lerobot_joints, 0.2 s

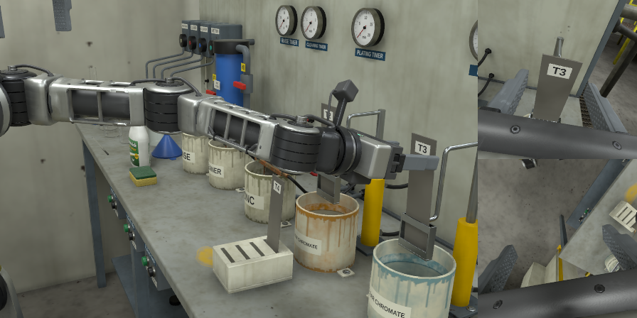R joints 150 5 -94 74 149 -106 76, 276 34 513, 0 0 -100, 0 100 0, 110. L joints 89 13 -91 44 10 -76 -91, 745 278 316, 70 69 -18, 71 -71 0, 72. Torso joints 476. Camera 739 -478 547, -32 89 -32, 94 34 0
{"right_j1.pos": 150.2, "right_j2.pos": 5.0, "right_j3.pos": -94.2, "right_j4.pos": 74.3, "right_j5.pos": 148.6, "right_j6.pos": -105.6, "right_j7.pos": 75.7, "right_grip.pos": 100, "left_j1.pos": 88.8, "left_j2.pos": 12.6, "left_j3.pos": -90.8, "left_j4.pos": 44.2, "left_j5.pos": 10.4, "left_j6.pos": -76.5, "left_j7.pos": -91.0, "left_grip.pos": 65, "t1.pos": 475.8}

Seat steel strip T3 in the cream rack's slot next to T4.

{"right_j1.pos": 150.2, "right_j2.pos": 5.0, "right_j3.pos": -94.2, "right_j4.pos": 74.4, "right_j5.pos": 148.6, "right_j6.pos": -105.5, "right_j7.pos": 75.8, "right_grip.pos": 100, "left_j1.pos": 88.2, "left_j2.pos": 9.5, "left_j3.pos": -90.6, "left_j4.pos": 34.2, "left_j5.pos": 10.3, "left_j6.pos": -69.6, "left_j7.pos": -91.9, "left_grip.pos": 65, "t1.pos": 475.8}
